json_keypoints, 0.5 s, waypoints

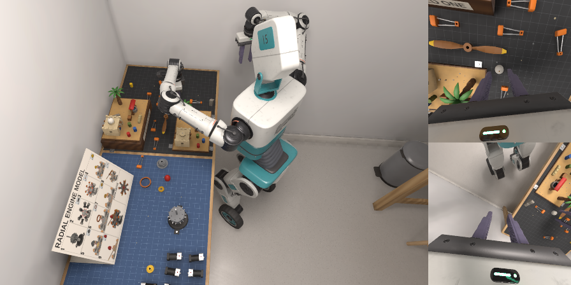R 341 -218 283, 0 1 -100, 49 87 1, 43. L 550 103 59, 0 0 -100, 82 -57 0, 46. Base. Camera -298 782 1314, 33 -41 -85, -73 -68 4
{"right": {"points": [340.7, -218.5, 402.9, 325.8, -245.3, 282.6, 356.7, -190.1, 283.1]}, "left": {"points": [549.3, 102.8, 179.0, 576.9, 83.7, 59.2, 522.5, 121.4, 58.9]}, "base": [0.0, 0.0, 0.000]}

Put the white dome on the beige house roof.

{"right": {"points": [339.0, -240.4, 428.4, 321.9, -265.9, 308.2, 356.9, -213.3, 308.7]}, "left": {"points": [549.1, 103.6, 179.0, 576.9, 84.5, 59.2, 522.5, 122.1, 58.8]}}
